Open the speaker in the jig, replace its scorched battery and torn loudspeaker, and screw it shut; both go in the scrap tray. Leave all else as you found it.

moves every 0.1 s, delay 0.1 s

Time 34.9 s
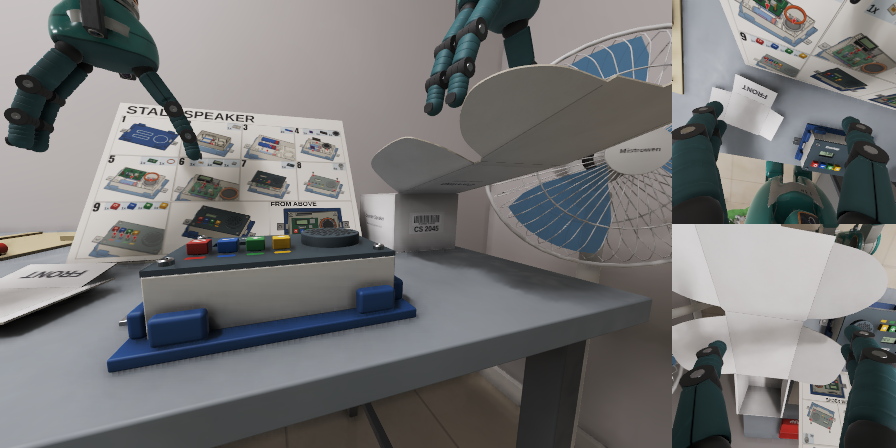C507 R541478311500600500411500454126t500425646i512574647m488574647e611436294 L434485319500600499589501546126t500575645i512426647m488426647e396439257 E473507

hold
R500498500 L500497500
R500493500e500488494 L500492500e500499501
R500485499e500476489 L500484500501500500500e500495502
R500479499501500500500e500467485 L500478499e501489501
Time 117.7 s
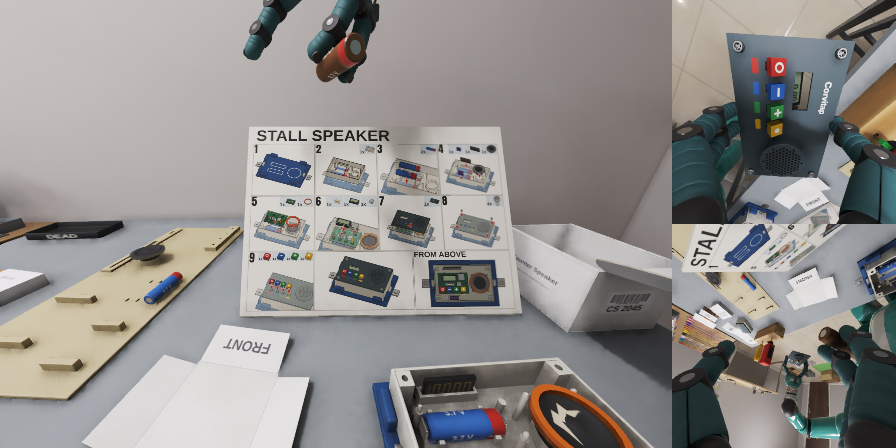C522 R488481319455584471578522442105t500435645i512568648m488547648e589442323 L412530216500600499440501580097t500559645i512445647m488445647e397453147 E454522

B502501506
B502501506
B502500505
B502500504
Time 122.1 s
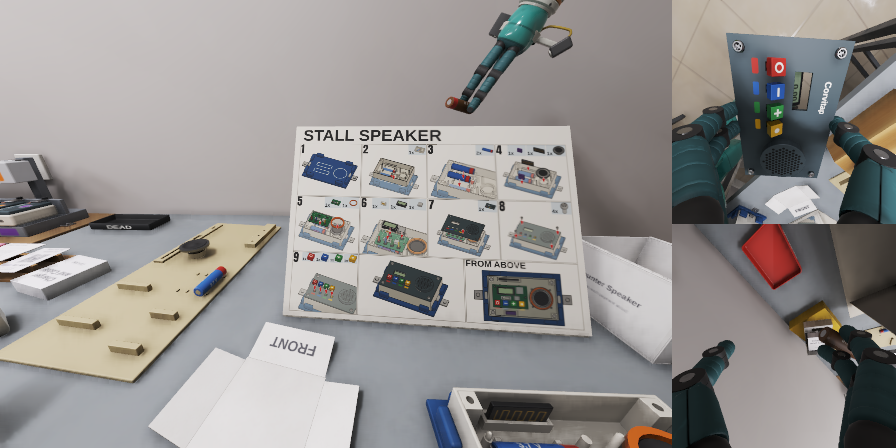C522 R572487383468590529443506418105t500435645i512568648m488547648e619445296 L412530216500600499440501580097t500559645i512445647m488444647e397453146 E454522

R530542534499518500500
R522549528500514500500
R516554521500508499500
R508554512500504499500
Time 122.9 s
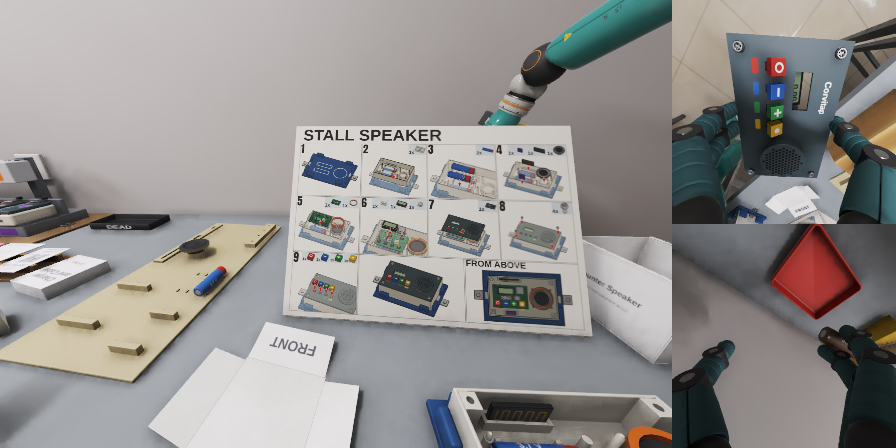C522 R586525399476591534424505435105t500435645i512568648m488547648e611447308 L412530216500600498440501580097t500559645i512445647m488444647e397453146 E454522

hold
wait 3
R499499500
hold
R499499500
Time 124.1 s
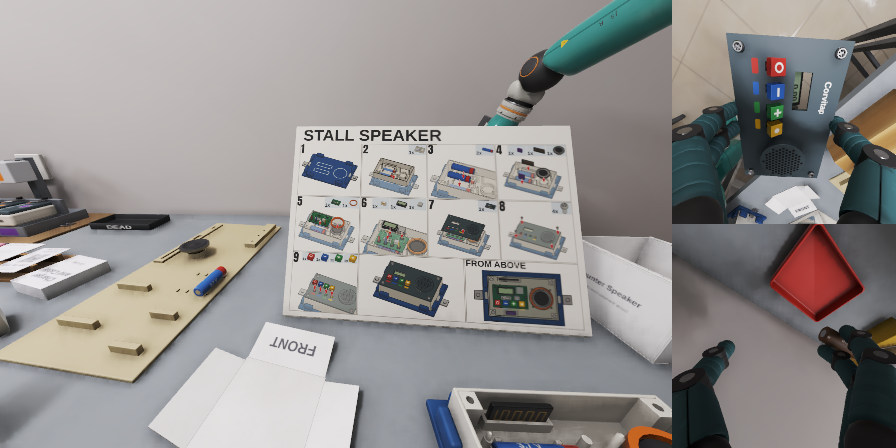C522 R585527399476591534424505435105t500435645i512568648m488547648e610448309 L412530216500600499440501580097t500559645i512445647m488444647e397453146 E454522

R497538499
R497542499
R497540499
R498533499501500500500
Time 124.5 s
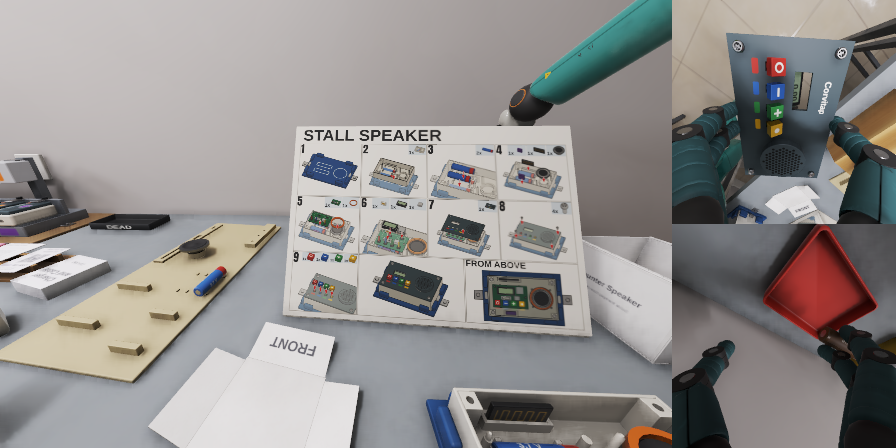C522 R584542399476591534424504435105t500435645i512568648m488547648e607451314 L412530216500600498440501580097t500559645i512445647m488444647e397453146 E454522

R499525499
R500519499
R500515500
R499509501
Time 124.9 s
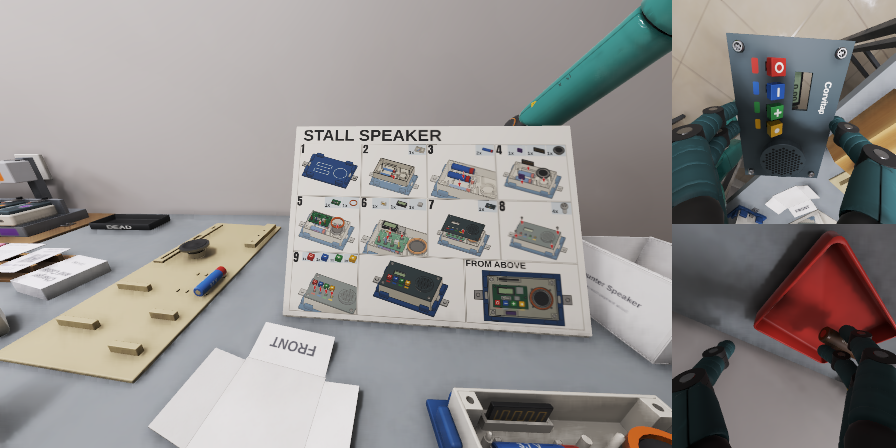C522 R584554398476591535424505435105t500435645i512568648m488547648e603455318 L412530216500600499440501580097t500559645i512445647m488444647e397453146 E454522

hold
hold
hold
Ri500509498m500508498
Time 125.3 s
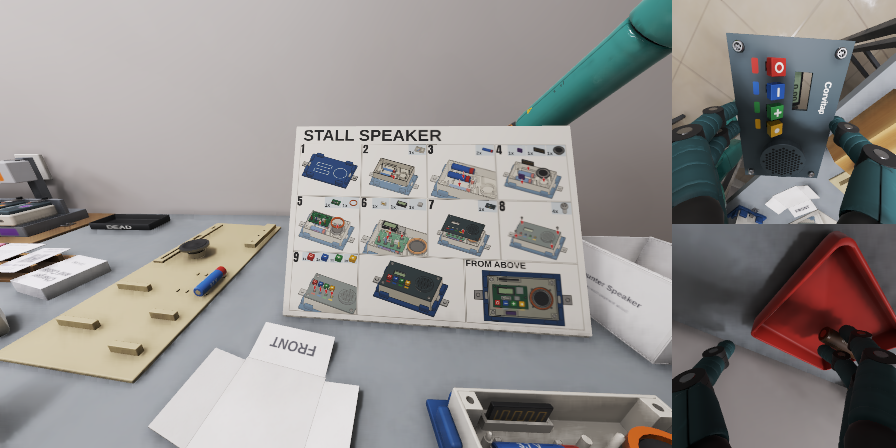C522 R583556398476591535424505435105t500435645i512568648m488547648e602456319 L412530216500600499440501580097t500559645i512445647m488444647e397453146 E454522

Ri500510498m500512496
Ri500510497m500514495
Ri500510496m500509497
Ri500505498m500498501
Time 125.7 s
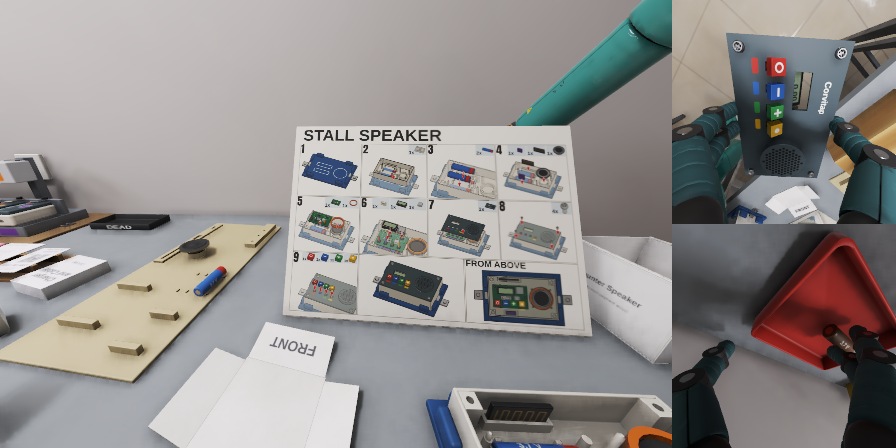C522 R583556398476591535424505435116t500435645i512579645m488558644e602456319 L412530216500600499440501580097t500559645i512445647m488444647e397453146 E454522

Ri500501499m500493502
Ri500497501m500492503
hold
Rm500497501
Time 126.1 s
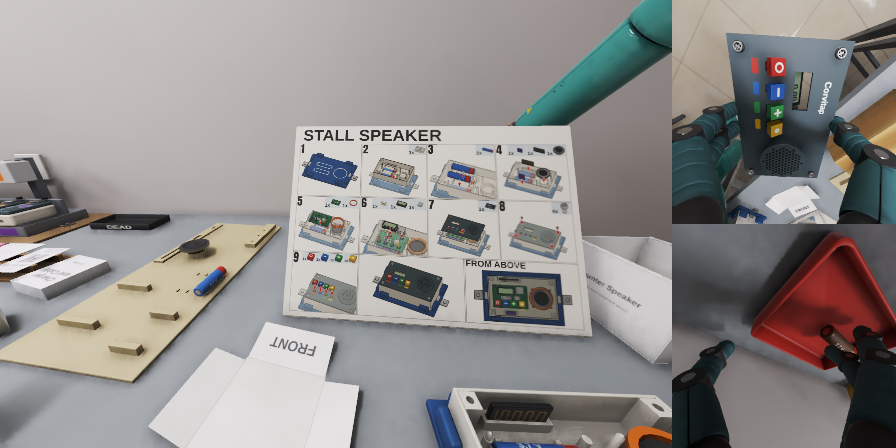C522 R583556398476591535424505435115t500435645i512581644m488553646e602456319 L412530216500600498440501580097t500559645i512445647m488444647e397453146 E454522

hold
hold
R501490499500497500500t500506500i500485503m500492500
R501477499499494500500t500511500i500481503m500488500
R500462500499490499500m500488500
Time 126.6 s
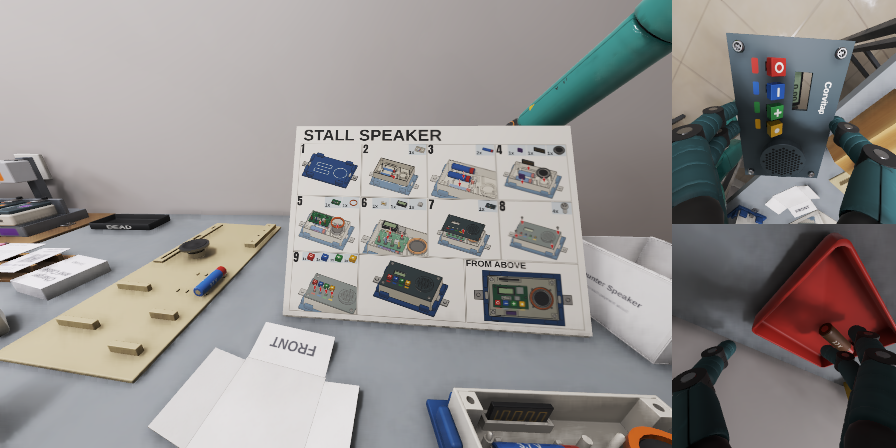C522 R584553398475591534426505433105t500438645i512572646m488548647e603455318 L412530216500600498440501580097t500559645i512445647m488444647e397453146 E454522

R499451500499486499500t500507500i500489500m500488500
R500442499499483499500t500504500i500489499m500488500
R498439497499481499500t500505500i500489500m500488500
R492439492499479499500t500507500i500489500m500490500
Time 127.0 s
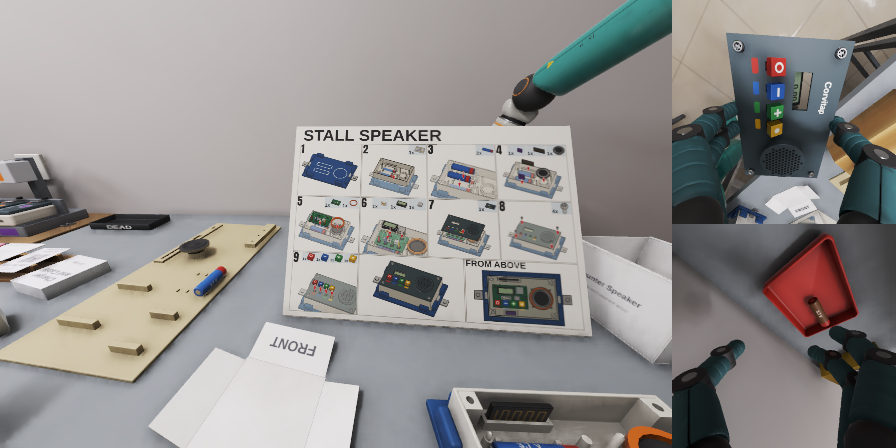C522 R583532398470592527442505418080t500447646i512555647m488533647e607450313 L412530216500600498440501580097t500559645i512445647m488444647e397453146 E454522

R488444488499477499500t500509500i500488500m500495500
R485454486499470498500t500510500i500488500m500496500
R484464486500464497500t500510500i500488500m500498500
R481469485500461497500t500511500i500488500
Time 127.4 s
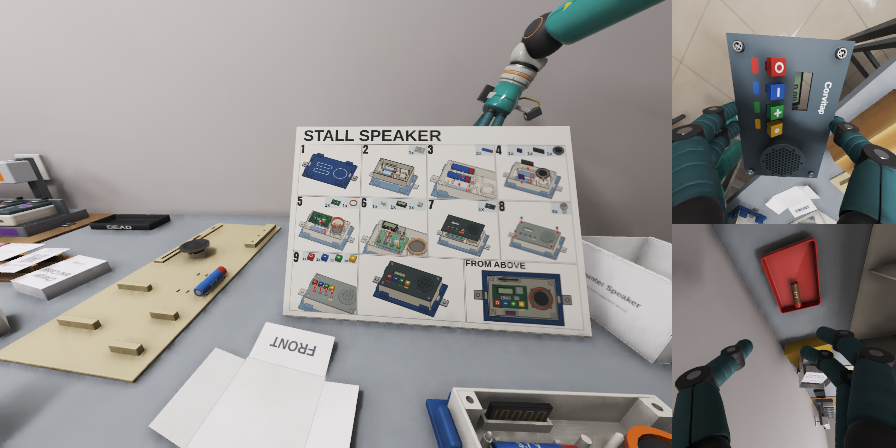C522 R578509393465593513479505402059t500458646i512542647m488525647e609447310 L412530216500600499440501580097t500559645i512445647m488444647e397453147 E454522

R480470483500462497500t500512500i500488500
R476472480500461497500t500512500i500488500
R474473478501461497500t500503499i500498499m500497499
R471476477501461497500t500509497i500493498m500492498
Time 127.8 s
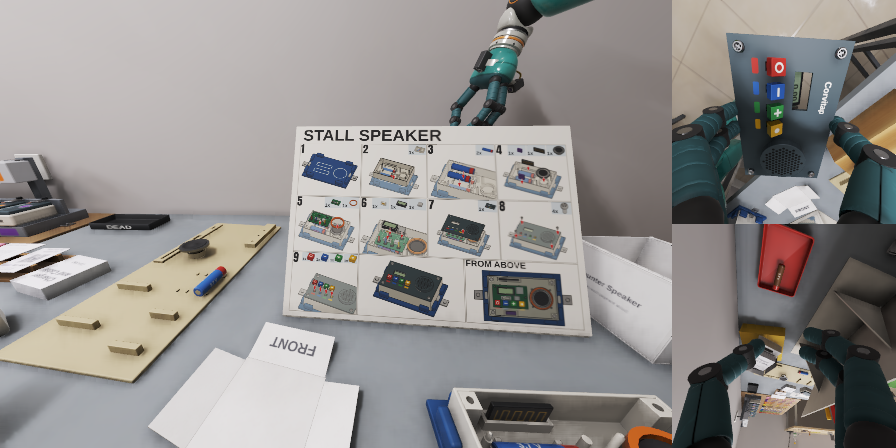C522 R569496385467594493536506407038t500471646i512528647m488525647e604447314 L412530216500600498440501580097t500559645i512445647m488444647e397453146 E454522

R468478477500462497500t500503500i500498500m500499500e484496509
R464481476500461497500t500510498i500492499m500495499e482494510
R461483476501461497500t500499501i500499501m500504501e482493508
R462488476502462499500t500498501m500504501
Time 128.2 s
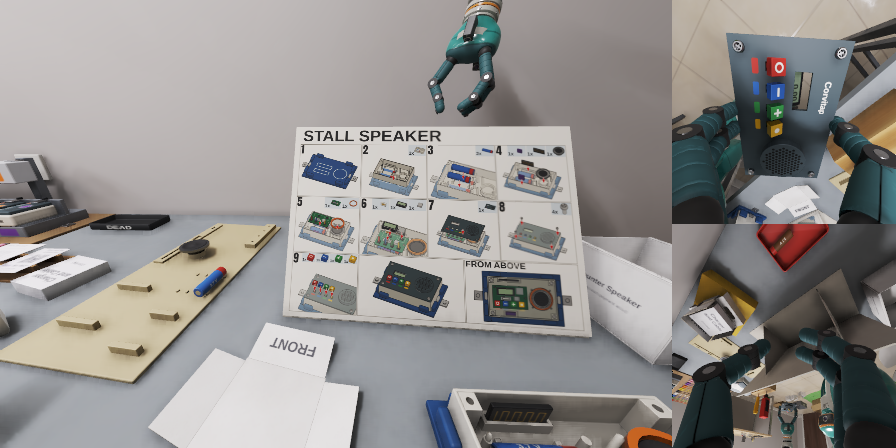C522 R555487374480596479581504441026t500478644i512523646m488520646e598446318 L412530216500600499440501580097t500559645i512445647m488444647e397453146 E454522

R463490477503462501500
R463492478504461502500
R460495478503461503500
R458497477503462503500
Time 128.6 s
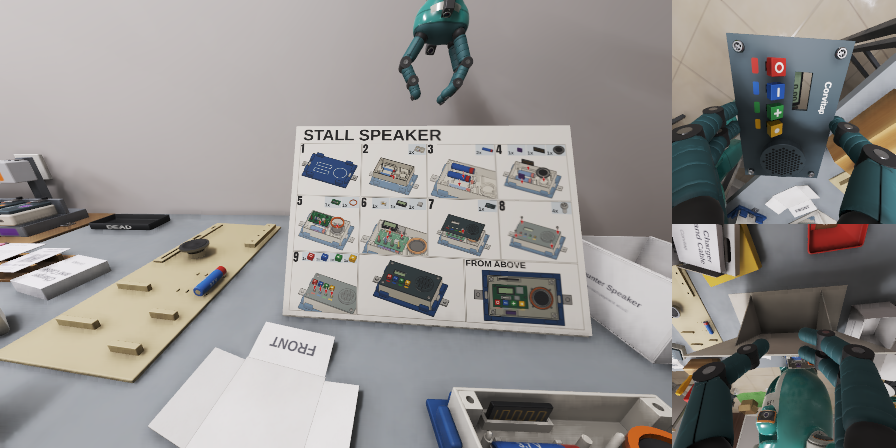C522 R539483364493597476600506496032t500475645i512524647m488524647e592443322 L412530216500600499440501580097t500559645i512445647m488444647e397453146 E454522

R455498476503462503500
R453499476504462503500
R453500476503462502500
R453500476503462502500e469495508
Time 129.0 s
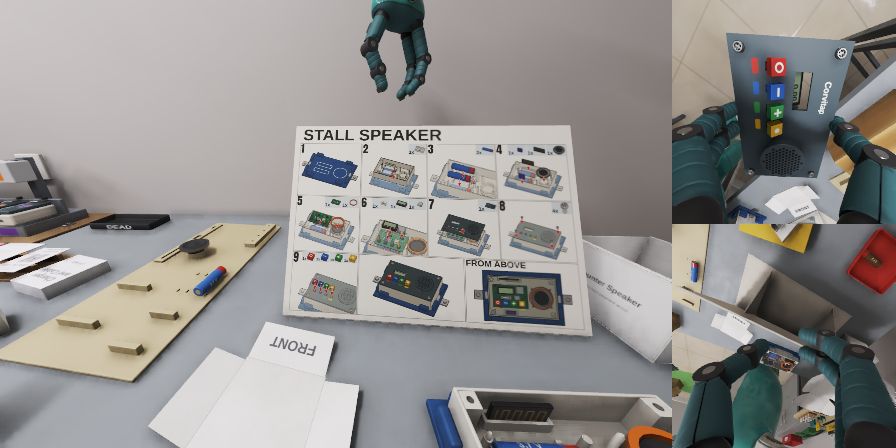C522 R520482354502598479586509551032t500475645i512524647m488524647e582442326 L412530216500600498440501580097t500559645i512445647m488444647e397453146 E454522

R453501475503462503500e467494507
R454501475503462503500e466496506
R455502477503462503500e465497505
R456503478504462503500
